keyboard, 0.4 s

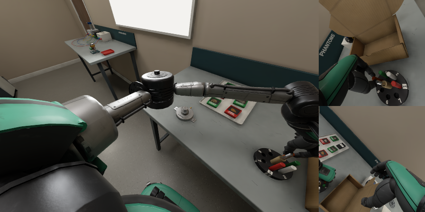R 497 42 28, 0 100 0, 55 0 84, 70, tips 15 4 125, 21 89 126, 4 89 125, -12 90 122, -27 88 109. L 394 372 123, 0 100 0, -94 0 34, 1, tips 16 -35 125, 16 -58 126, 6 -45 63, -10 -43 56, -22 -41 51. Base. Head 33 40. Camera 1293, -5 72 69, 100 7 0

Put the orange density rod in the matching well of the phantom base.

L> z5 thumb 0 6 1 index -1 -7 1
